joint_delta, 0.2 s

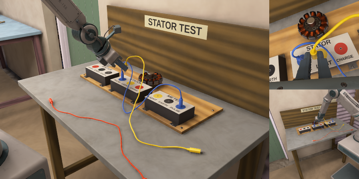R joints -36 42 -29 109 36 -7 12, 683 87 134, 68 -16 -72, -40 -90 -18, 11. Torso joints 566. Base. Camera -66 -541 491, 72 55 -43, 60 -80 -2

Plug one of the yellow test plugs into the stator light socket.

R475553458472492507476489 B500500500
